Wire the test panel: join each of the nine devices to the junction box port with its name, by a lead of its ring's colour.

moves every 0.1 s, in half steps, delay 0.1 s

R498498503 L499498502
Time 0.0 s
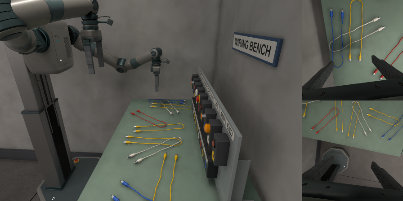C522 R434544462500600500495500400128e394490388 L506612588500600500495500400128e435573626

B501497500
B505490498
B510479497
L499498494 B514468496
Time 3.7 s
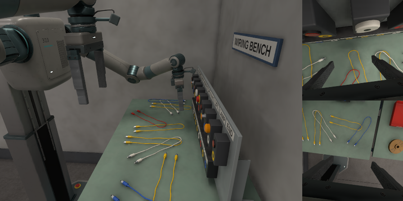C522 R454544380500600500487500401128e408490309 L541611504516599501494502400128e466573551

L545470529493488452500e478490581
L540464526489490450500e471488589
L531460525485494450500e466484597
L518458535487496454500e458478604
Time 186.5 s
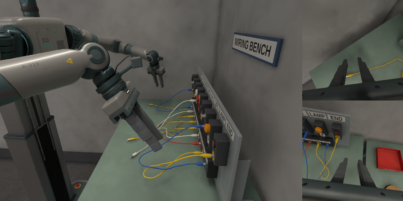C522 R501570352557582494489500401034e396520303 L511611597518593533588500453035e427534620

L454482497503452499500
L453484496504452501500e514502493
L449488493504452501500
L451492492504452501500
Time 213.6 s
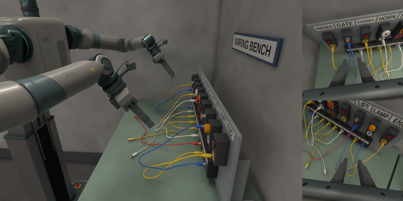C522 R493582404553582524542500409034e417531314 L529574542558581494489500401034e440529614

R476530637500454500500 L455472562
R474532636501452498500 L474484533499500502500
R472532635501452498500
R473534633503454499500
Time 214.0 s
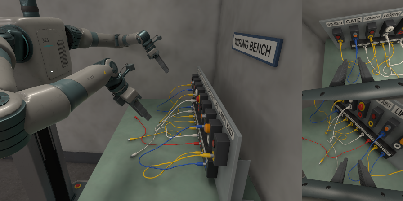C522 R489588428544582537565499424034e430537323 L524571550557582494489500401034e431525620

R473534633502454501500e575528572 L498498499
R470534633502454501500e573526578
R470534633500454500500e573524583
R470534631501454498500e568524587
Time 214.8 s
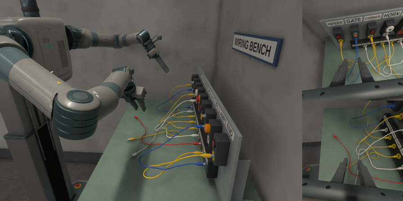C522 R480601474517581555595500470034e453546353 L524571551557582494489500401034e431525620

R470540626500454500500 L497498498
R469542625501454498500
R470544624503454499500
R471546622503454499500
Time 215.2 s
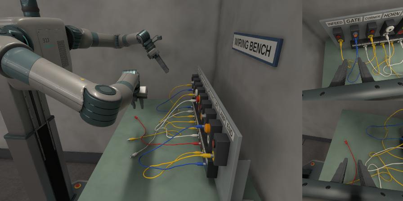C522 R476609496501581558600500497034e462549373 L524571551557582494489500401034e431525620

R472548620501454498500
R472550620501454498500
R471556617501454498500
R472562613500456500500
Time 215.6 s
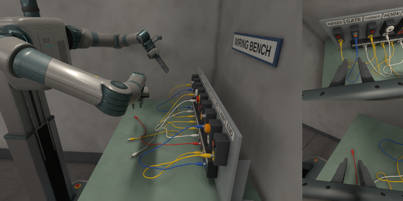C522 R471618517485581556597500525034e465553396 L524571551557582494489500401034e431525620

R473564600501458498500e487532637
R477564583501462498500e480532623
R483560558501470498500e476530596
R488554537e477530568
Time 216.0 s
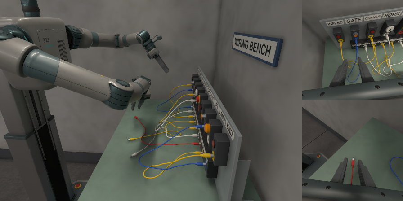C522 R467630533472581552588501547034e462559418 L524571551557582494489500401034e432525620

R492542519501492498500e483522541
hold
hold
hold
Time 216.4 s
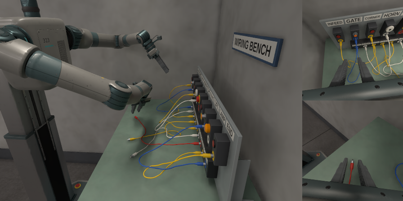C522 R467635536470581551587500550034e460562422 L524571550557582494489500401034e432525620

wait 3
L498496496
L496496495
hold
hold
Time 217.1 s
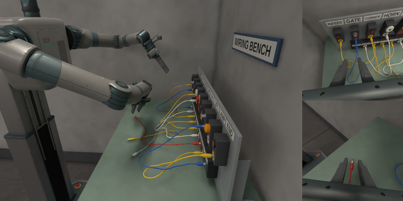C522 R467635536471581551587500550034e460562422 L523571550557582494489500401034e432525619

hold
R499520497
R499540497
R499550497
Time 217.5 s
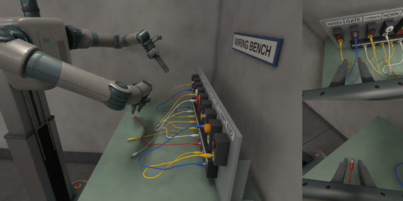C522 R467638535471581551587500550034e459563423 L523571550557582494489500401034e432525619

R498546499
R498536499
R498528499
hold
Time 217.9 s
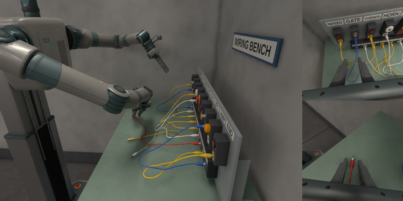C522 R467646536470581551587500550034e456567425 L523571550557582494489500401034e432525619

R499506497
hold
R498500496500500500466
hold
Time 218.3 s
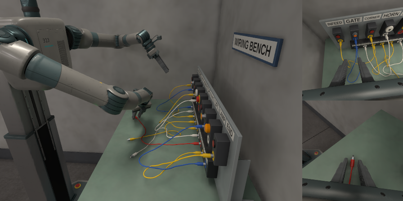C522 R467647536471581551587500550029e456568425 L523571550557582494489500401034e432525619

hold
hold
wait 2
R497476498
R498452496500502500500
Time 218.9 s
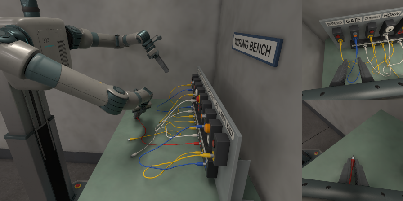C522 R467646535471581551587500550013e456568425 L523571550557582494489500401034e432525619

R505426496500514500500e529460471
R510418492500526500500
R515414488500536500500
R518414483500542500500
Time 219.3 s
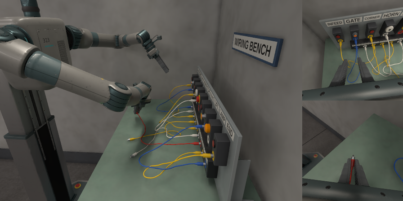C522 R469633535478581554592500539013e462560418 L523571550557582494489500401034e432525619

R524416478502544501500
R526418474502546501500
R532424469502548501500
R536426464500548500500
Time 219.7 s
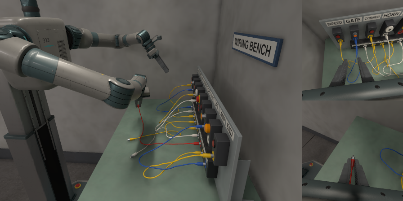C522 R474620530493581558599500512013e466553408 L523571550557582494489500401034e432525620

R541430460500548500500
R546434456500546500500e510470459
R548438452500546500500e507474459
R550442449500548500500e505478463
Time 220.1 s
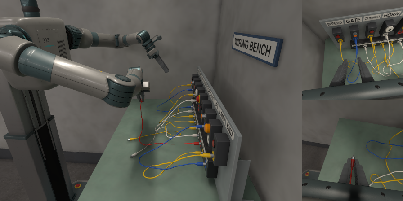C522 R482608523509581558599500484013e467548400 L523571550557582494489500401034e432525620

R552448446500548500500
R556452443500548500500
R558456440500548500500
R559460438500548500500
